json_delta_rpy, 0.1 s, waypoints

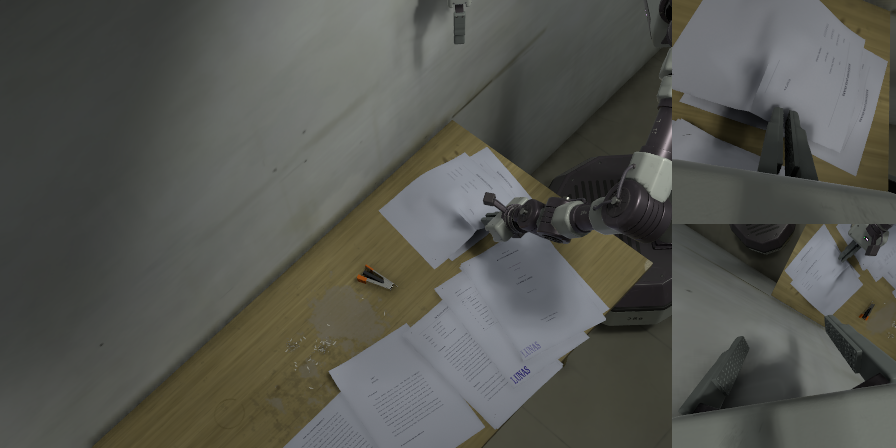R 521 37 1212, 0 0 -100, 0 100 0, 104. L 468 285 776, 46 -45 -77, -71 -71 0, 6. Camera 598 1357 2660, 11 -49 -86, -99 -1 -11

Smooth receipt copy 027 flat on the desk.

{"right": {"position": {"x": -0.9, "y": 0.2, "z": 0.4}, "rotation": {"roll": 0.1, "pitch": -0.1, "yaw": 0.0}}, "left": {"position": {"x": -10.0, "y": 13.5, "z": 44.9}, "rotation": {"roll": 0.0, "pitch": -0.1, "yaw": 0.0}, "grip": 0.38}}
